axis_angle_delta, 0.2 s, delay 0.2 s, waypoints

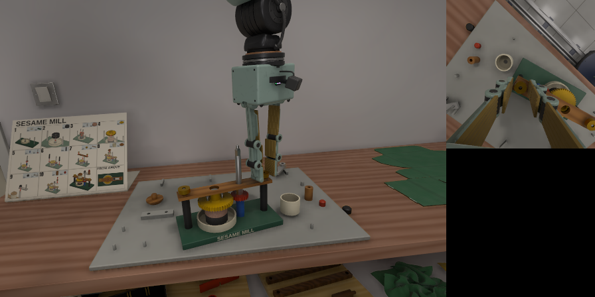R 411 -687 143, 1 0 -100, -55 84 0, 36. Base. Camera -128 -547 372, 95 -7 -30, -10 -99 -6

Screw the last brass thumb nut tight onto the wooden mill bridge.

position: 0.2 0.0 0.0; rotation: 0.00 0.00 1.00 37.2
base: 0.0 -0.1 0.0
